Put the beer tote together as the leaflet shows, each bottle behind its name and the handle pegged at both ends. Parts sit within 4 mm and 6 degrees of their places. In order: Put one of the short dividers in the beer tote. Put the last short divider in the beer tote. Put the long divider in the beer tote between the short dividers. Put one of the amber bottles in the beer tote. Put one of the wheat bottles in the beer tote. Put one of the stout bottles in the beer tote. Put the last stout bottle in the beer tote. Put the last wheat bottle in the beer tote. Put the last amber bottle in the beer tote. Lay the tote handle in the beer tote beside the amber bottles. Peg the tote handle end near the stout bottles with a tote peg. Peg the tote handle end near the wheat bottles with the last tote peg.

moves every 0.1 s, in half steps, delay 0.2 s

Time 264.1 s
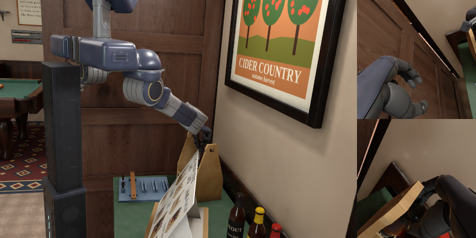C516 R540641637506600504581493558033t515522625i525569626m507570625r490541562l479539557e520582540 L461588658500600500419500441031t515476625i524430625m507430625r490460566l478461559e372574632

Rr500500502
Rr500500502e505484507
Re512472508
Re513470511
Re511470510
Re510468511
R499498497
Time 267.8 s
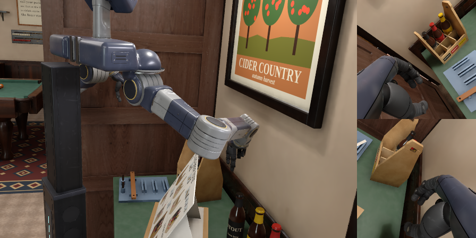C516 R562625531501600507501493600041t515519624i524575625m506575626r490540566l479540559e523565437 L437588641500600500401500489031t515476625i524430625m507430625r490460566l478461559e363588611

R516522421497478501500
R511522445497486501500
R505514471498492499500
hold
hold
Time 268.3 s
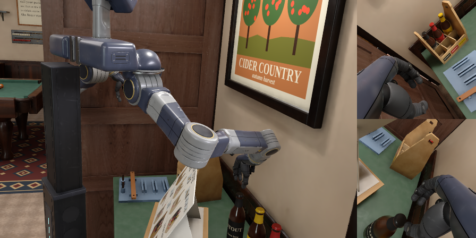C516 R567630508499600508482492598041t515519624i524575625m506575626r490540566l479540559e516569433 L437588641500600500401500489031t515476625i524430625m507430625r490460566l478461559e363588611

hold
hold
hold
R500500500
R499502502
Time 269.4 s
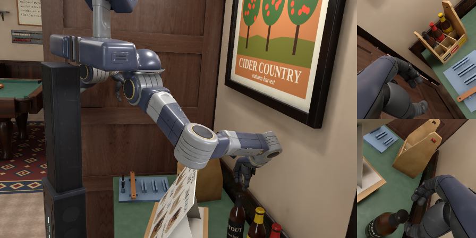C516 R567631508499600507480493598041t515519624i524575625m506575626r490540566l479540559e516569434 L437588641500600500401500489031t515476625i524430625m507430625r490460566l478461559e363588611

R497538501e501514507
R497534501e501512507
R497528501e501512507
R497516501 L496500498
hold
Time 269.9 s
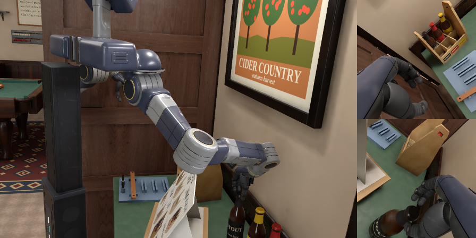C516 R567640508498600506481493598041t515519624i524575625m506575626r490540566l479540559e516574436 L437588641500600500401500489031t515476625i524430625m507430625r490460566l478461559e363588611

R498500499
hold
Rt500505500i500496500m500495500
Rt500512500i500488500m500487500
Rt500512500
Rt500510500i500490500m500494500
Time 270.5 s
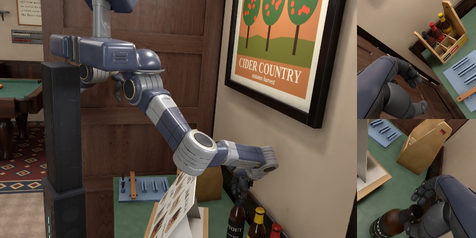C516 R567644508499600506480493598036t515522624i524573625m506572626r490540566l479540559e516575437 L437588641500600500401500489031t515476625i524430625m507430625r490460566l478461559e363589611

Rt500498500
Rt501508497i499497499m500494497
Rt503526490i498490496m499486494r500500498l500500498
Rt504533487i498487495m499484493r500500497
Ri498487495l501500497
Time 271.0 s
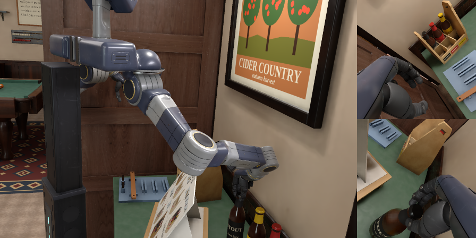C516 R567644508499600506480493598020t515528624i524562625m506563625r490540566l479540559e516575436 L437588641500600500401500489031t515476625i524430625m507430625r490460566l478461559e363589611

Rt503531487i498486495m500484493r500500497
Rr500500497l501501498
Rl500500498
Rt502530488r500500497l500500498
hold
Rt502528489i497487496m500485494r500501497l500501498
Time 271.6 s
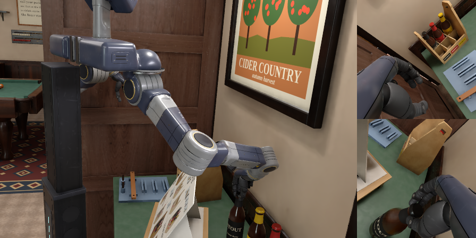C516 R567644508499600506481493598017t516531624i524562625m506563625r490540560l479540554e516575437 L437588641500600500401500489031t515476625i524430625m507430625r490460566l478461559e363589611

hold
R497496501t501526490i498488496m499486494l500501498
Rt501525491i498488496m499486494r499501499
R498496499t501524491i498489496r499501499l500501499
Rt501523492m500487494l500501499
Rt501524491r500501499
R496494498t502529488i498487495m499484493
R496490498t502533486i498485494m499483492
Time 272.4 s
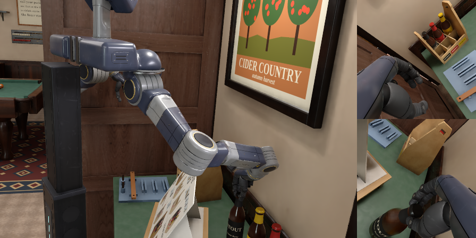C516 R567644508499600506480493598018t516530624i523562625m506563625r490542556l478542551e516575437 L437588641500600500401500489031t515476625i524430625m507430625r490460566l478461559e363589611

R498482499t503534485i498484494m499482492r500501500
R497472501t503535484m500482491
R497468507500502500500
R498466519502504501500t503533485i497485494
R497464543502508501500e516484503
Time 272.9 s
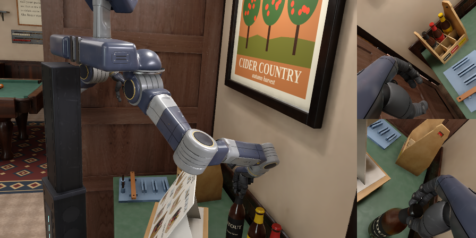C516 R567641508499600506481493598017t515531624i524561625m506563625r490543556l478542551e516574436 L437588641500600500401500489031t515476625i524430625m507430625r490460566l478461559e363589611

R497462572500514500500t502531487i497486495m498483492e527484513
R491464591500520500500t502530488i497487495e533482518
R487466600500524500500t502529488m498484493e540478524
R482466602501524498500e542474527
R474464601501526498500t502528489i498487495m500485493e546468533
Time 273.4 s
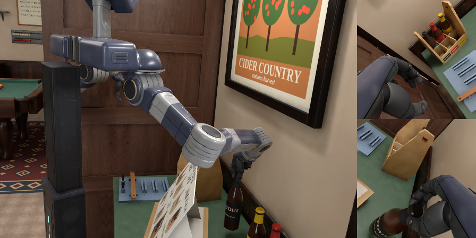C516 R566632526499600506494493600017t515530624i524561625m506563626r490543556l478542551e522570438 L437588641500600500401500489031t515476625i524430625m507430625r490460566l478461559e363588611

R461464594500528500500e548456534
R444462584502530501500t502529488m500484493
R426460571503530499500e527486531
R412458558501530498500e517518530
R405460545500532500500e515534534
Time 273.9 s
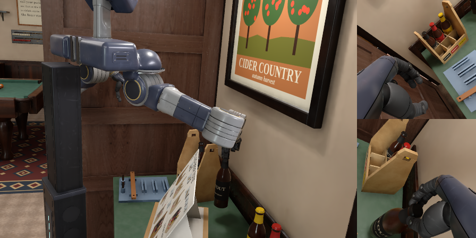C516 R556623551501600506519494598017t515530624i524561625m506563626r490543556l478542551e534560447 L437588641500600500401500489031t515476625i524430625m507430625r490460566l478461559e363589611

R402462537502534501500e515546547
R405472541502534501500t502528489e522556575
R410482552500536500500e530560612
R420492568500536500500e527556646
R432502581500536500500i498488495e515548667
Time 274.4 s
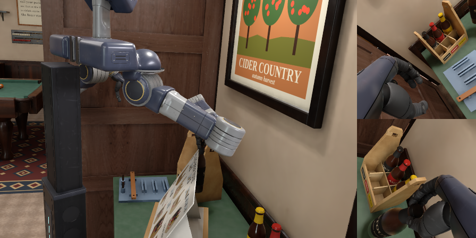C516 R530615564503600506547494588017t515530624i524561625m506563626r490543556l478542551e539570460 L437588641500600500401500489031t515476625i524430625m507430625r490460566l478461559e363589611

R441510589500536500500t502527489e497538672
R448512595500536500500m499485493e485514668
R453512597500534500500t502529488i497487495m499484492e473498658
R458508597501534498500t502531487i497486495m499483492e458496642
R460506596501532498500t503532486m499482491e443496628
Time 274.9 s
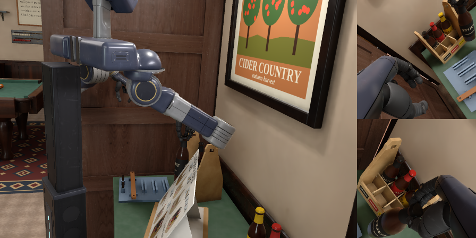C516 R514617589504600504574494567017t515531624i525561625m506563626r490543556l478542551e541581503 L437588641500600500401500489031t515476625i524430625m507430625r490460566l478461559e363589611

R464506594502532501500i497485494e436490614
R470504585502528501500e438484597
R477500575501524498500e441480580
R487498558501518498500t503533485i497484494m501482491e452482559
R496496536502512501500t503534485m501481491e470486534
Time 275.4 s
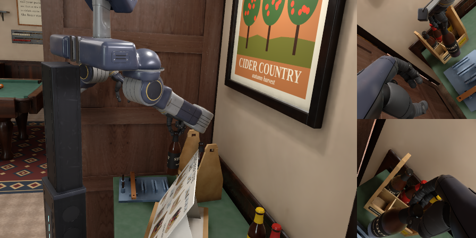C516 R505620615506600502591494542017t515531624i524562625m505563625r490543556l478542551e525579537 L437588641500600500401500489031t515476625i524430625m507430625r490460566l478461559e363589611

R502494519502506501500e487490518
R505494507m498481491e497494507
Rt502533485m497482491e499496502
Rt502532486i498485494
Rt502531487
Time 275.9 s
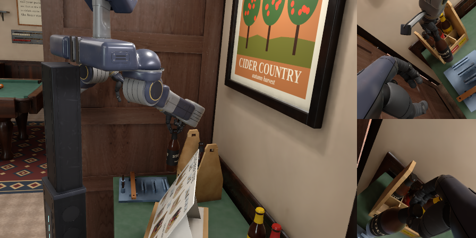C516 R504621623506600502594494534017t515531624i523562625m506563626r490543556l478542551e518577546 L437588641500600500401500489031t515476625i524430625m507430625r490460566l478461559e363589611

R499496497
hold
R504494497
R507494499
R515496501t502532486
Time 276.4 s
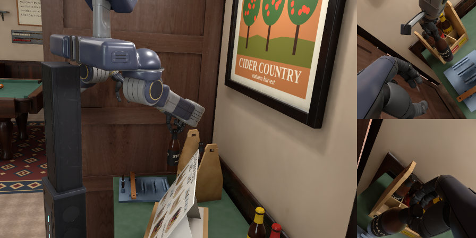C516 R504621623506600502594494534017t515531624i524561625m504562625r490543556l478542551e518576546 L437588641500600500401500489031t515476625i524430625m507430625r490460566l478461559e363589611

R524496505
R533496509501500498500
R543496512
R549498513
R551498514
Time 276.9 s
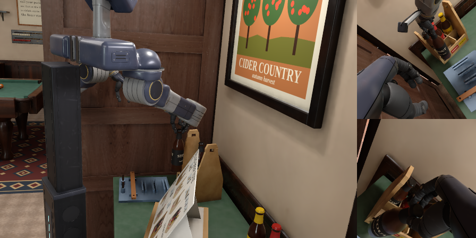C516 R511621625507600502594493534016t515531624i524561625m504562625r490543556l478542551e519576545 L437588641500600500401500489031t515476625i524430625m507430625r490460566l478461559e363589611

R545498513e508488502
R535498510e505488503
R525498508e503492504
R516496503
R509502500501500498500
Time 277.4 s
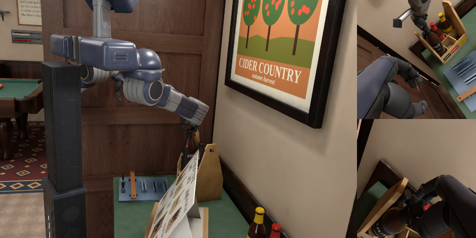C516 R523622630507600502594493534016t515531624i524561625m504562625r490543556l478542551e521574545 L437588641500600500401500489031t515476625i524430625m507430625r490460566l478461559e363589611

R502514496
R495520496
R495514496
R495506496
hold
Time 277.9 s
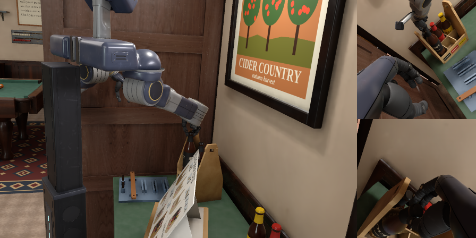C516 R525626630507600502594493534016t515531624i524561625m504562625r490543556l478542551e521575544 L437588641500600500401500489031t515476625i524430625m507430625r490460566l478461559e363589611

hold
hold
Rt501532486
hold
R501494494
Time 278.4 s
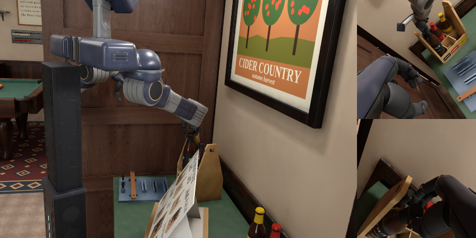C516 R524627630507600502594492534016t515531624i524561625m504562625r490543556l478542551e520576544 L437588641500600500401500489031t515476625i524430625m507430625r490460566l478461559e363589611

hold
hold
hold
R509506491
R519520489
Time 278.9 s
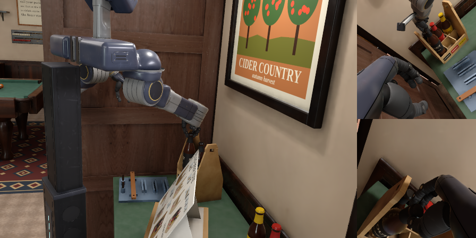C516 R525627630507600502594492534016t514531624i524561625m504563625r490543556l478542551e521576544 L437588641500600500401500489031t515476625i524430625m507430625r490460566l478461559e363589611

R515532492
R507538495
R499540497
R499536497e489508504
R500524496e494502504
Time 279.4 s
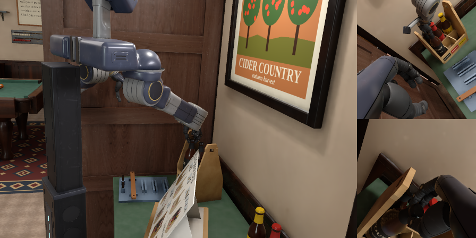C516 R527636629507600502594493534016t513531624i524561625m504563626r490543556l478542551e520579542 L437588641500600500401500489031t515476625i524430625m507430625r490460566l478461559e363589611

R499514497
R494504499
R488502501t503531487
R485502504
R485502504
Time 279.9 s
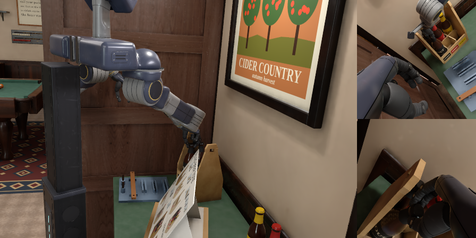C516 R526641629507600502594493534016t513531624i524561625m504563626r490543556l478542551e518580543 L437588641500600500401500489031t515476625i524430625m507430625r490460566l478461559e363589611

R488502501
hold
R500500496t503532486i497485494m501481490
hold
R500502496t502525491i498488496m500485494
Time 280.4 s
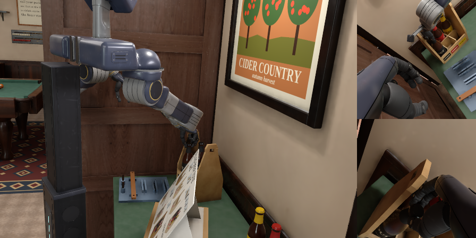C516 R524641631507600502594492534016t513531624i524561624m504563625r490543556l478542551e516580545 L437588641500600500401500489031t515476625i524430625m507430625r490460566l478461559e363589611

Rt500509498i500496499m499495498
Rt500499500i501501500m499500500
Rt500498500i500502500m500502500
Rt500497500i500503500m500503500
Rt500497500i500504500m499504500
